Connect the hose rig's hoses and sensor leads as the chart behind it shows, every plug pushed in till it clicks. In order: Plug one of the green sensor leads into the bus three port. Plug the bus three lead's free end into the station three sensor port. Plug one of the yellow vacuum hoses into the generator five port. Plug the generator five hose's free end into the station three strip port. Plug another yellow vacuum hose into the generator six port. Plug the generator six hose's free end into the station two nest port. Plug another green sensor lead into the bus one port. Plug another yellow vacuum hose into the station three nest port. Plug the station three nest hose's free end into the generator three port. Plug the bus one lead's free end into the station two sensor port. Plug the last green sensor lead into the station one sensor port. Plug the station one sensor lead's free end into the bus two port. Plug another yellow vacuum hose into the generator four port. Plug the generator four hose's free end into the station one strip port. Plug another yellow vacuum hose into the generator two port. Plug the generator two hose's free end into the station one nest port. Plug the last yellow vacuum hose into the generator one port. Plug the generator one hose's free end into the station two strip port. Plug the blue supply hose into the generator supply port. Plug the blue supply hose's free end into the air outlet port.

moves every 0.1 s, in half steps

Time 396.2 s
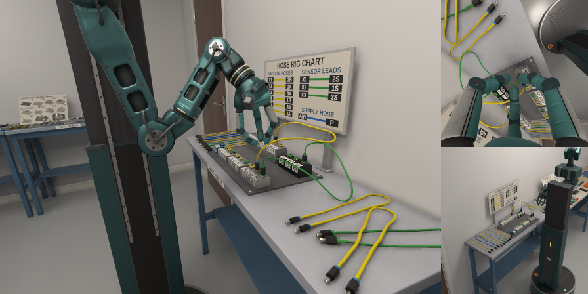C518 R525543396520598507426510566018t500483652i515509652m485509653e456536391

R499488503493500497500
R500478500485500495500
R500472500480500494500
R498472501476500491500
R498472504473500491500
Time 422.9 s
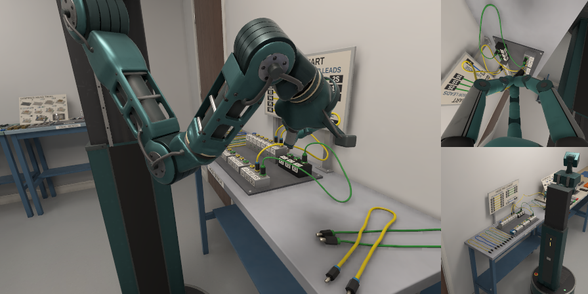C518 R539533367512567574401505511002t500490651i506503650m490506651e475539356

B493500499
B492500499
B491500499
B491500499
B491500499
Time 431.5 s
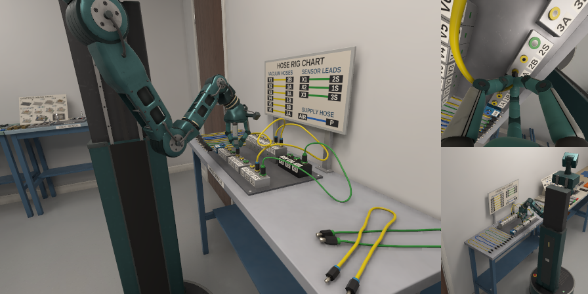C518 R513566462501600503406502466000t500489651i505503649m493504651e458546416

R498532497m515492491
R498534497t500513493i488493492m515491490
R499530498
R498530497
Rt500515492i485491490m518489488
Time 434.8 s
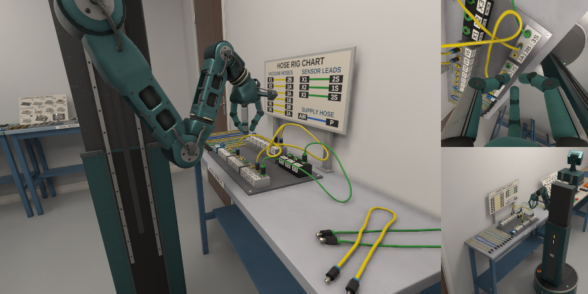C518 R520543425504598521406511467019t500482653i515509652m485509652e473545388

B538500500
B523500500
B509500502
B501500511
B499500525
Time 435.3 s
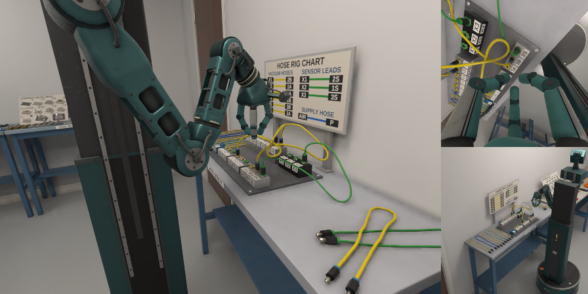C518 R523543416504598521406511466019t500482653i515509652m485509652e477545378

B499500540
B499500552
R501500497 B500500562
B500500569
B500500574
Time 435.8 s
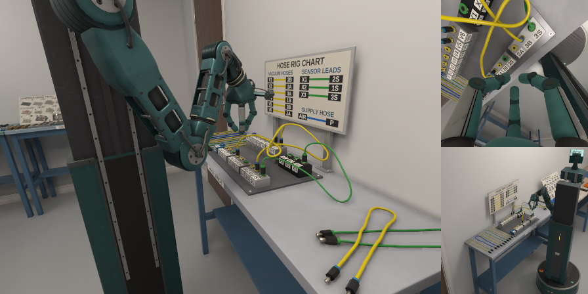C518 R513543432500598521415511448019t500482653i515509652m485509652e475545385

B500500575
B500500573
B500500567
B500500558
B500500547
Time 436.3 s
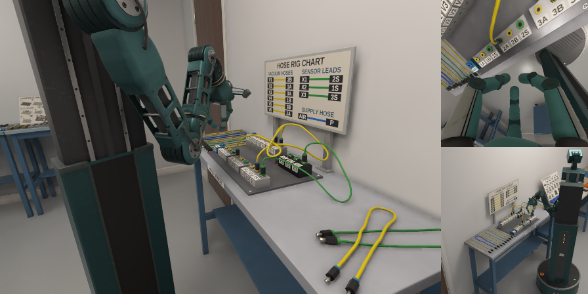C518 R496543449494598520431511429019t500482653i515509652m485509652e471545394

B500500535
B500500520
R502500499
hold
hold
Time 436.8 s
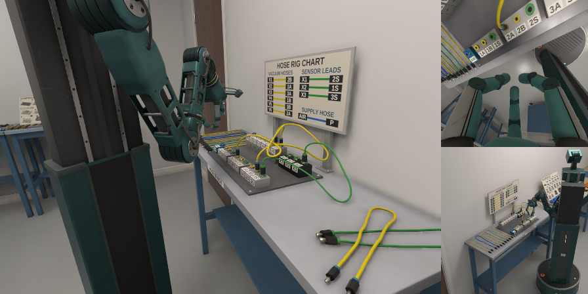C518 R491543452493598520436511424019t500482653i515509652m485509652e470545396

hold
hold
R500486500504506495500
R501474497508512490500
R506466487508518486500
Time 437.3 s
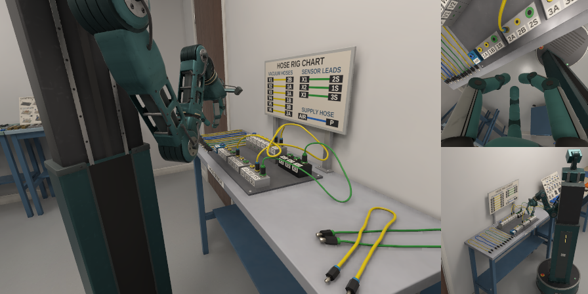C518 R491540452497597523433515427019t500482653i515509652m485509652e469545397

R513466475505524485500
R524472466499528484500
R531482459497532483500
R534488456492532484500
R535494454490532485500
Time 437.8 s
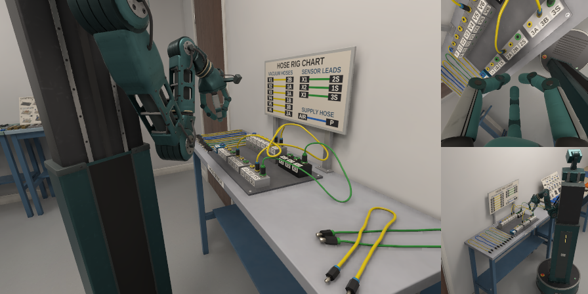C518 R498534443517596521420526446019t500482653i515509652m485509652e467544399

R536496456489532486500
R535498457489532486500
R533500458489532486500
R533502458486532485500
R533500458486532485500
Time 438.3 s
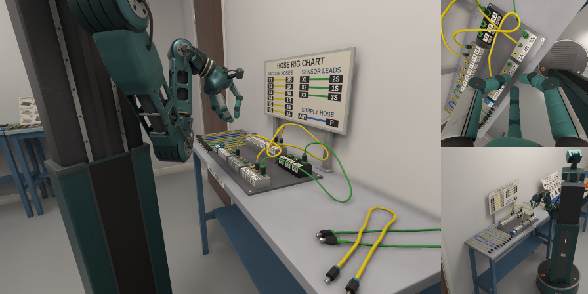C518 R508533431533594504411533469019t500482653i515509652m485509652e465545398

R533500458486532485500
R533500458485532488500
R534500460485530488500
R536502459485530488500
R535504457485532488500
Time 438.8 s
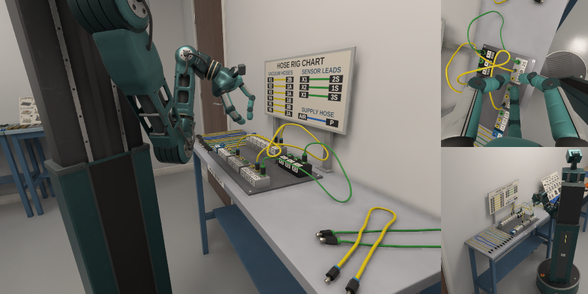C518 R517533419542589481409541490019t500482653i515509652m485509652e466546396

R536506456485532491500
R538506455484532493500
R541508453485534495500
R544512449488534496500
R548518444489534497500
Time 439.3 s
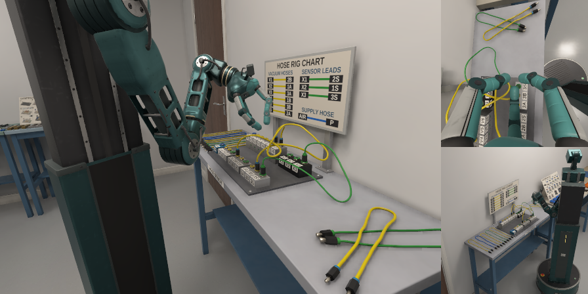C518 R526535407538583459412546510019t500482653i515509652m485509652e471546394

R550522440491534501500
R554526436494534506500
R556532432499534510500
R560538430505532516500
R560542430510528520500
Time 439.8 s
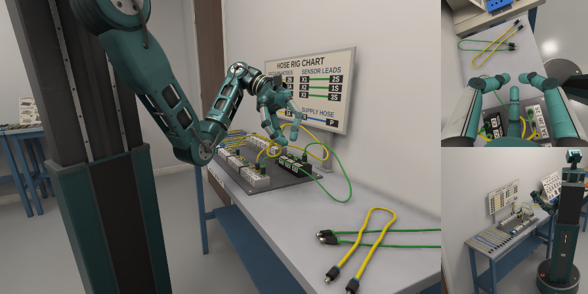C518 R541543388515583446417540538019t500482653i515509652m485509652e482544389

R558542431514524522500
R555540433517520523500
R550538436519516523500
R547536440519514523500
R544534446520514525500
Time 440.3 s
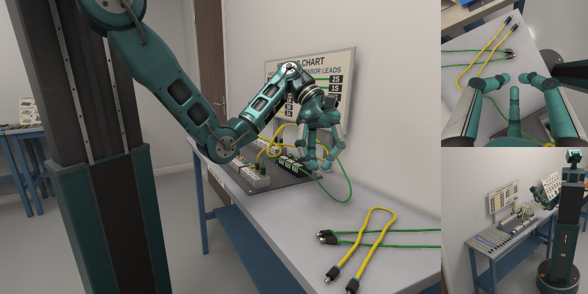C518 R555554370486590459420514558019t500482653i515509652m485509652e498540381

R541532453519512526500
R536528459517512527500
R532526464515512528500
R524522471514514527500
R520520478511516526500
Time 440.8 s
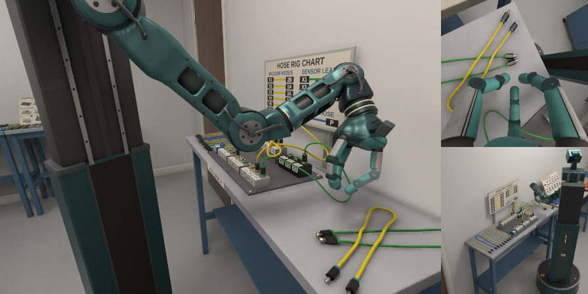C518 R563562360457587476428484568019t500482653i515509652m485509652e514529374

R514514484508516524500
R510512489504514521500
R510518486502510515500
R514526482501508509500
R514538484
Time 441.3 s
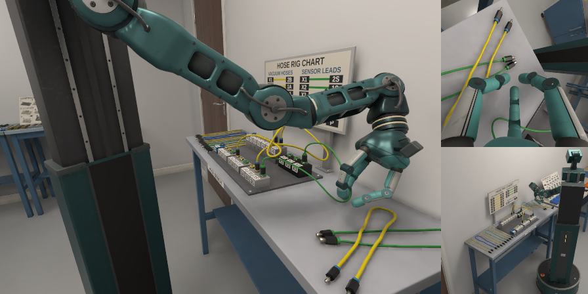C518 R566567356440579486441469575019t500482653i515509652m485509652e525517370

R510544489
R504532495
hold
hold
hold
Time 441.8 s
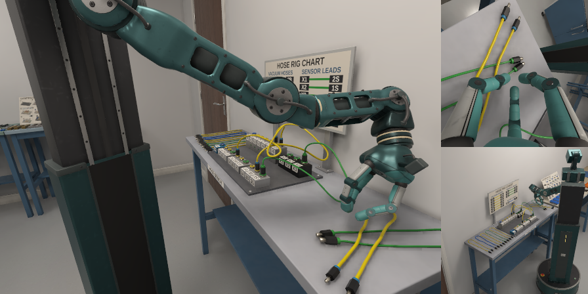C518 R567573355440579486441469575019t500482653i515509652m485509652e526515369

R486514497500506500500
R474530495498512501500
R465538493498516501500
R468538494500516500500
R475538494500510500500
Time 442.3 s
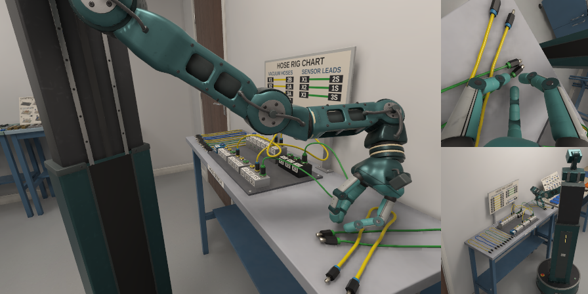C518 R561580354439579492449469581019t500482653i515509652m485509652e522521367

R483536496500504500500
R492530498500502500500
R496524500
Rt500502501i496498500m502499501
hold
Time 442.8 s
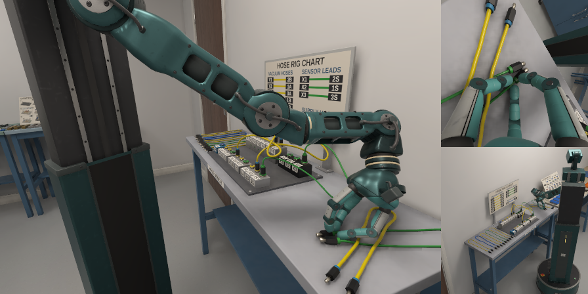C518 R559585353439579493451470582012t500488650i515509652m488507651e522521367

Rt500500502i501500500m501499502
Rt500501502m502499502
R495518503t500501502
Rt500501502m500500501
Rt500501500i495497498m503498499
